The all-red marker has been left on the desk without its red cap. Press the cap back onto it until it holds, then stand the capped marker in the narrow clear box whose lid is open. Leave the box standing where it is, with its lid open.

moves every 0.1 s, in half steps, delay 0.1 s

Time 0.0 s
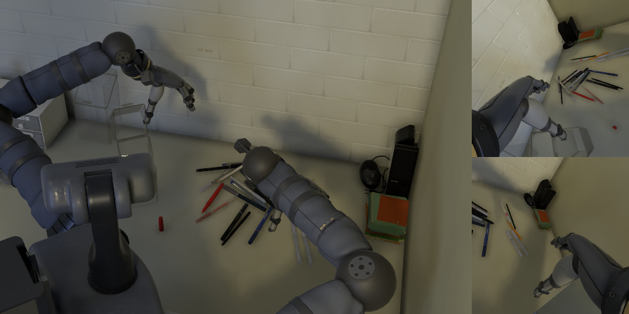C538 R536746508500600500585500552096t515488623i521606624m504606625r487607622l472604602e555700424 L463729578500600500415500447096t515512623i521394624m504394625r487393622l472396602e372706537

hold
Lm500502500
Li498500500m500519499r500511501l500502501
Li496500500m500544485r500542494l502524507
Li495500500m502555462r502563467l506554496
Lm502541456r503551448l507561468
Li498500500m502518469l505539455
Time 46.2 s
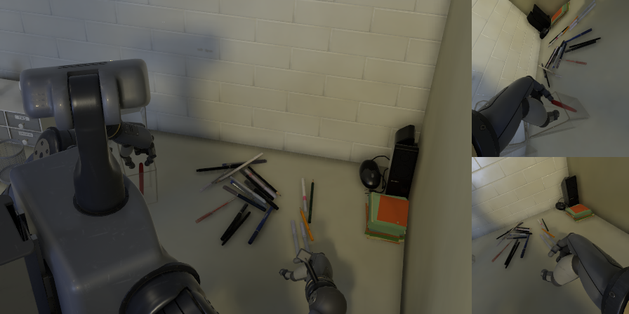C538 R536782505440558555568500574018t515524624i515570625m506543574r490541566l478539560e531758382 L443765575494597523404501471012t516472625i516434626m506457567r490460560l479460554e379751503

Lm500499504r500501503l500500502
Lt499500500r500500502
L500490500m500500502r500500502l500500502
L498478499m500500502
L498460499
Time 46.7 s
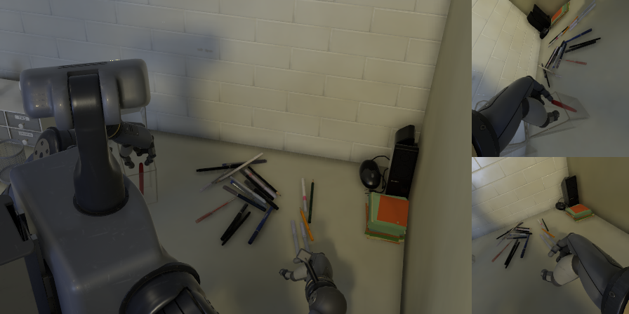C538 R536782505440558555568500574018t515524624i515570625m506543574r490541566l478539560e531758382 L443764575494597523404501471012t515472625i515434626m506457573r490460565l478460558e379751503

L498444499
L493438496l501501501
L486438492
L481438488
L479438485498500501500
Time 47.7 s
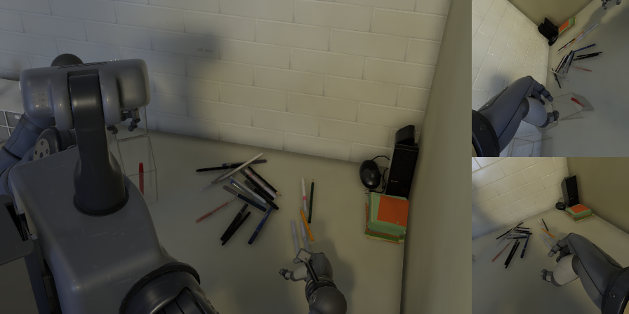C538 R536782505440558555568500574018t515524624i515570625m506543574r490541566l478539560e531758382 L436735571493597522404500471012t515472625i515434626m506457574r490460566l479461560e376741515

hold
L500498500
L500500500
hold
hold
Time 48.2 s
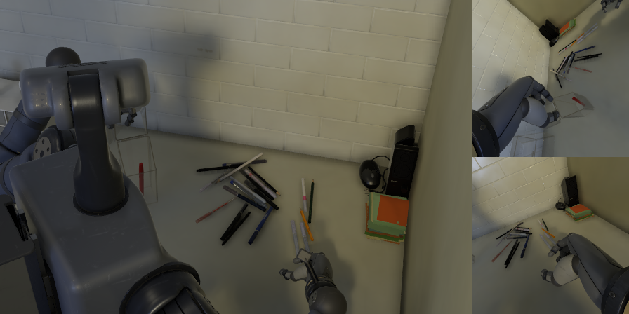C538 R536782505440558555568500574018t515524624i515570625m506543574r490541566l478539560e531758382 L434730570493597522404500471012t515472625i515434626m506457574r490460566l479461560e373738516

hold
hold
hold
hold
hold
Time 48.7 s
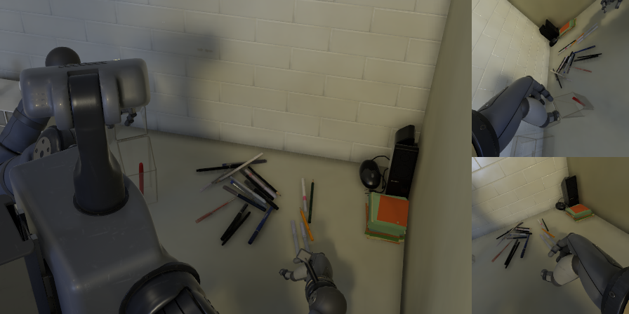C538 R536782505440558555568500574018t515524624i515570625m506543574r490541566l478539560e530758382 L434730570493597522404500471012t515472625i515434626m506457574r490460566l479461560e373738516

done
